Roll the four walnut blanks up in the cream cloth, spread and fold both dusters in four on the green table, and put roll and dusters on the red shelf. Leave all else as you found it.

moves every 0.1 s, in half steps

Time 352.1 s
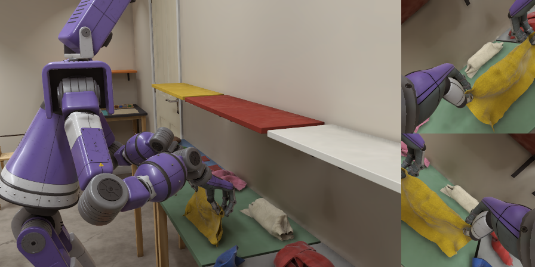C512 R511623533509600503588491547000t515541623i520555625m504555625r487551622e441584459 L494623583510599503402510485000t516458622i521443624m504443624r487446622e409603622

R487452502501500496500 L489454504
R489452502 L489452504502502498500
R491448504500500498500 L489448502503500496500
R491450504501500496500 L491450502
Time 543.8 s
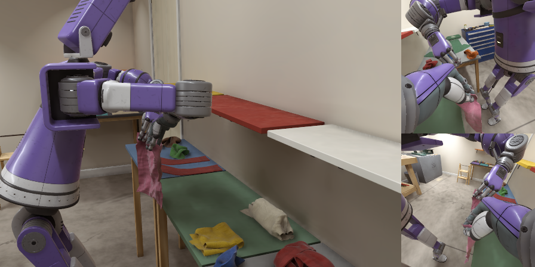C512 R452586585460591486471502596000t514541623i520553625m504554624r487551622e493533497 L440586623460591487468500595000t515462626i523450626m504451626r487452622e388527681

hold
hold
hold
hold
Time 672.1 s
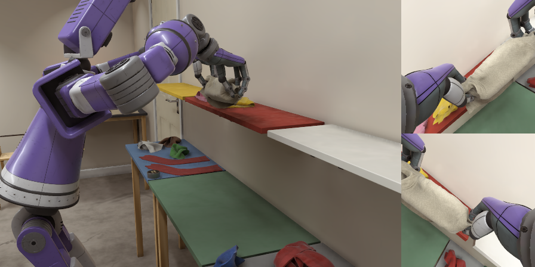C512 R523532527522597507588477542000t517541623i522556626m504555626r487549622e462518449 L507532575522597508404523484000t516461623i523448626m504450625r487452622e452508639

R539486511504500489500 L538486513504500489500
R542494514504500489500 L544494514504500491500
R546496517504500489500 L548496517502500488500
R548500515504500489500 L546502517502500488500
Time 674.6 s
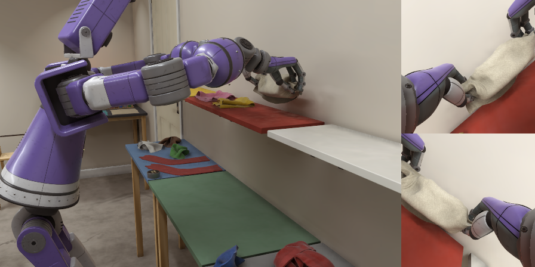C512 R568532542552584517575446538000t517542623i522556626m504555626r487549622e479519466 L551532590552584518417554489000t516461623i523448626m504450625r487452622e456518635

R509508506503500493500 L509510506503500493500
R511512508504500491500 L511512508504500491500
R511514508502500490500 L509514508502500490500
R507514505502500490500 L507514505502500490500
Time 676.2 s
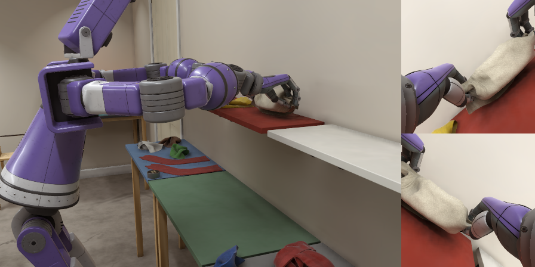C512 R565544543561576520568436535000t517542623i522556626m504555626r487549622e477528462 L548544591561576521424564491000t516461623i523448626m504450625r487452622e455527640

R483510495 L483510495500500502500
R483510495500500502500 L485510495
R483510495 L485510495500500502500
R485510495500500502500 L485510495500500502500
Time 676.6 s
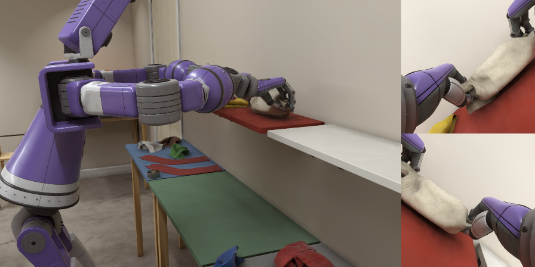C512 R561546542561577520569437536000t517542623i522556626m504555626r487549622e475529459 L545546590561577521423563491000t516461623i523448626m504450625r487452622e454528641

R487508495 L487508495
R491506496500500502500 L490504498500500502500
L494502499
Le500492500
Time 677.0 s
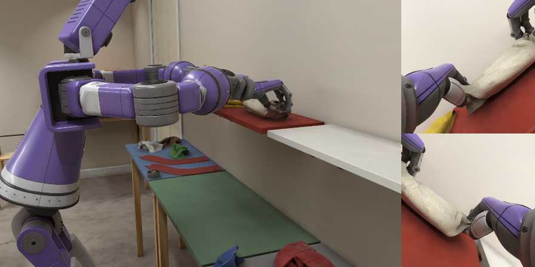C512 R559547541560578520569437536000t517542623i522556626m504555626r487549622e474529458 L543547589560578521422562491000t516461623i523448626m504450625r487452622e454528642

Re500492500
hold
L500500500
hold
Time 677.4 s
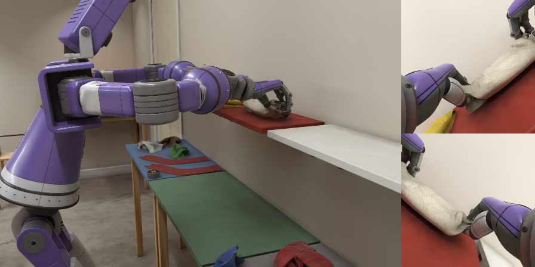C512 R559547541560578520569437536000t517542623i522556626m504555626r487549622e474528458 L543547589560578521422562491000t516461623i523448626m504450625r487452622e454527642

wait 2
Rt500517493
Rt499509496i498493497m500499498r500506501 Lt500490496i497506497m500499499r500494500
R500498498500500502500t498492500i499506499m500509499r500514501 L500498500500500502500t499505500i498491500m500489500r499484501
Rt498481501i499514499m500514499r500518501 L500498502t499517501i499484500m500484500r499477500
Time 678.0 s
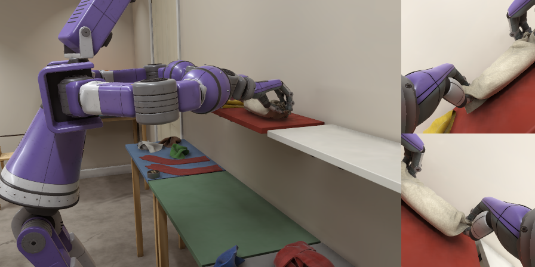C512 R559547541559578520570438536005t516539623i521558625m504560625r487558623e474528458 L543547589559578520422562491004t515462623i521444626m504444624r487442623e454527642

R500498498498500502500t498479501i499517500m500516500r500519500 L500498502498500502500t500520501i499481499m500480500r500482500
Rt499485501i500512500m500510500r500511499 Lt500514501m500487501r501490499
R500498500499500504500t500494500i500504500r500506499 L500500502499500504500i500494500r501496499
Rt500499500 Lt500501500
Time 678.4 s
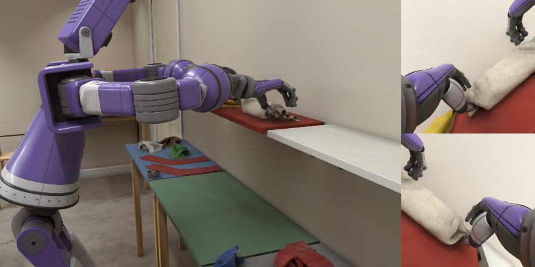C512 R559547541558579519571439536037t515521624i521573625m504573625r487572622e474527458 L543547590558579520421560490037t515479624i521427625m504428625r487428622e454527642

R500500498
Lt500499500i500501500
hold
hold
R501496496500500502500 L497496506500500502500
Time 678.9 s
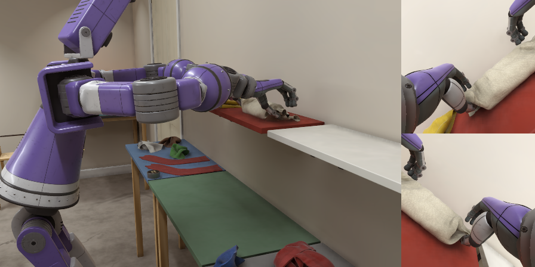C512 R559547540558580519571440536036t515521624i521572625m504573625r487573622e474527458 L543547590558579520421560490036t515479624i521428626m504428626r487427621e454527642

R502490490499500504500 L494490511497500504500
R503484482497500506500 L493484515497500506500
R504480478497500507500 L492478519497500507500
R504476478496500509500 L490474519498500510500
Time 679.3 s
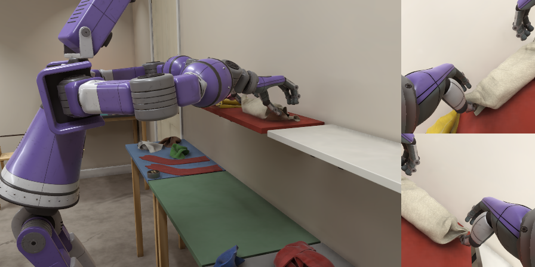C512 R560544537554582518573443537036t515521624i521572625m504573625r487573622e473525457 L541544593554582518418557489036t515479624i521428626m504428626r487427621e452525644

R502472480498500510500 L489472516498500510500
R499468482496500511500 L489468514496500511500
R497464483496500511500 L488464510495500513500
R496458487495500513500 L488458508495500513500e494464499
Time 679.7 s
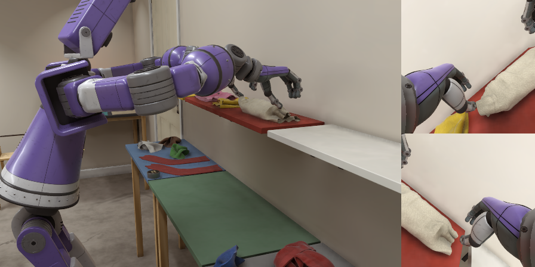C512 R559538533548587516578450539036t515521624i521572625m504573625r487573622e472522457 L538538596547587516414549488036t515479624i521428626m504428626r487427621e450521646

R494458491495500515500 L489458504495500513500
R491454492495500515500 L487456502495498515500
R487460493495500517500 L486462499495500517500
R484460497495500517500 L485460493495500517500
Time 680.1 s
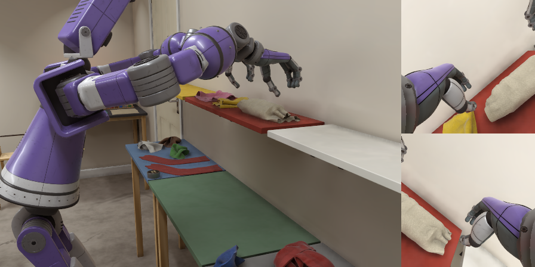C512 R557529531537592513583461540036t515521624i521572625m504573625r487573622e473517460 L535529596537592513409539486036t515479624i521428626m504428626r487427621e450514645

R480460500493500517500 L483460491495500517500
R484468499495500515500 L485470491495500515500
R488478500496500511500 L489478492496500511500
R494490501 L495490495
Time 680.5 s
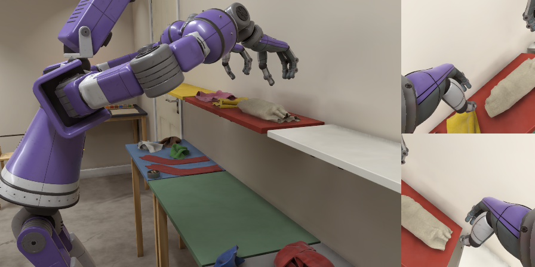C512 R553523531527596509586472542036t515521624i521572625m504573625r487573622e475512463 L532523594527596509405528485036t515479624i521428626m504428626r487427621e450509641

hold
hold
hold
R493498497t500494500i500507500m500506500r500506500e497494495 L491498504t500505500i500495500m500495500r500494500
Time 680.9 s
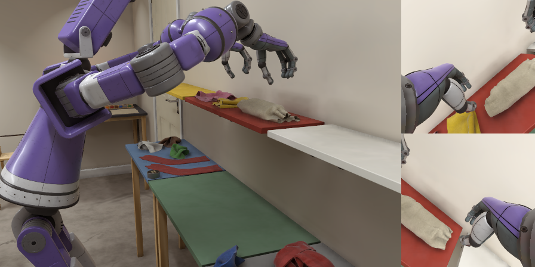C512 R553522531526596509586472542037t515521624i521572625m504573625r487573622e475512463 L532522594527596509405528485036t515479624i521428626m504428626r487427621e451509641

R485498495500500502500t500488500i500512500m500512500r500512500e493494493 L480498510500500502500t500511500i500489500m500489500r500489500
R474496495t500483500i500517500m500516500r500514500e488498490 L466496518t500516500i500484500m500484500r500486500
R469496494500500502500t500482500i500517500m500517500r500516500e486500487 L459496523500500502500t500518500i500483500m500483500r500483500
R467496494500500502500t501485501i500517500m500517500r500518500e487500485 L457496524t500518500i500483500m500483500r500483500e476494532
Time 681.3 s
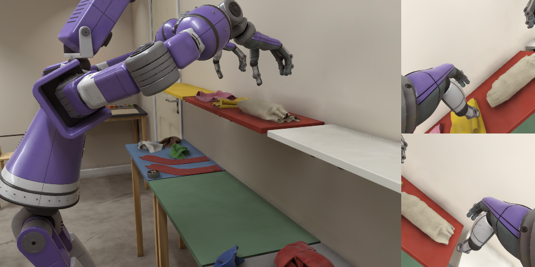C512 R548521530526596508587473542070t515505624i521590625m504590625r487589622e473511461 L525522597526596509405527485068t515494625i521411626m504412626r487412622e447509646

R467496492499500504500t500484499i500513500m500516500r500515500 L457496522499498504500t500515499i500487499m500483499r500485500
R465492491t500489498m500511500 L455492524t500512498i500491499m500487499r500487500
R465498491499500504500i500505499r500506499 L455498524497500504500i500493499
R467496494 L457496524
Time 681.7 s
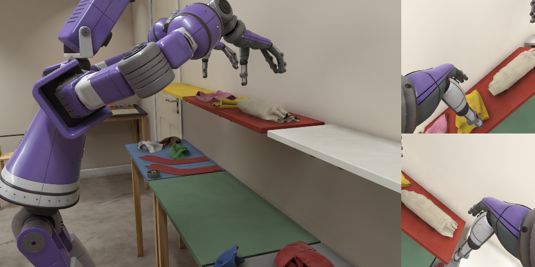C512 R540521528523597508587475542096t515489623i521604625m504606625r487605622e470512457 L515521603524597508405525484096t515511623i521395624m504394625r487393622e442508653

R467496494 L457496524499500504500
R467496494498500502500 L457494522
R465494491499500504500 L455494524499498504500
R467494492499500504500 L455496524
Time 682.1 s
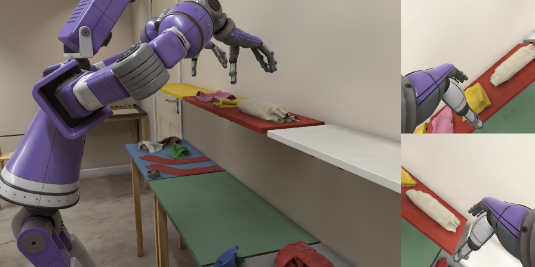C512 R532519526522597508588477542096t515488623i521605624m504606625r487606621e467512455 L505520608522597508404523483096t515512623i521396625m504393625r487393622e436509659

R467496492 L455496524
R467496494500500502500 L457496522499500504500
R467496494499500504500 L459496523
R472496495 L464496520
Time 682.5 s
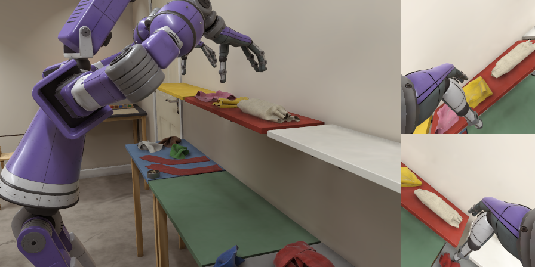C512 R526519525521598507588478542096t515488623i521605624m504606625r487606621e465513452 L497519612521598507404522483096t515512623i521396625m504393625r487393622e429509664

R481498494 L475496514500500502500e477494514
L487498506
L496500501
R500500500
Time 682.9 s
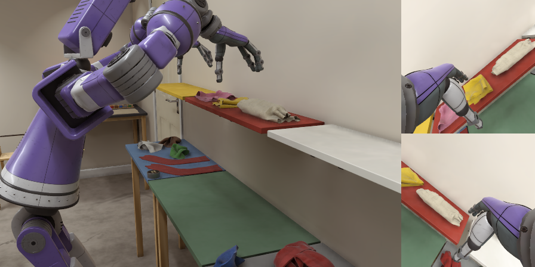C512 R524518524520598507588479542096t515488623i521605624m504606625r487606621e464513452 L493519614520598507404521483096t515512623i521396625m504393625r487393622e426509666

hold
hold
hold
hold
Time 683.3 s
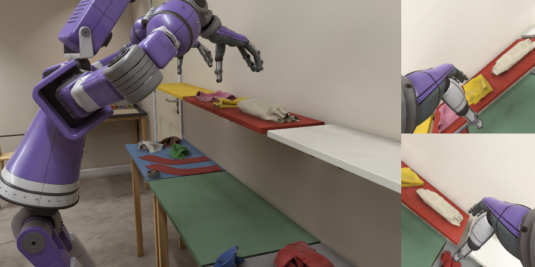C512 R523518524520598507588479542096t515488623i521605624m504606625r487606621e464513452 L493519614520598507404521483096t515512623i521396625m504393625r487393622e426509666

hold
hold
hold
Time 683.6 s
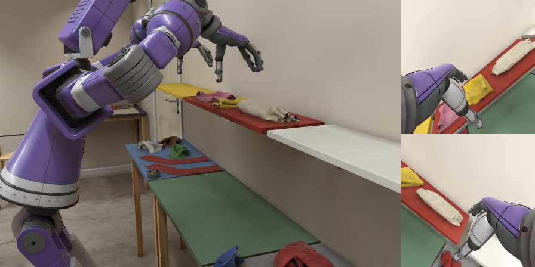C512 R524519524520598507588479542096t515488623i521605624m504606625r487606621e464513452 L493519614520598507404521483096t515512623i521396625m504393625r487393622e426509666

hold
hold
hold
hold
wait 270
done
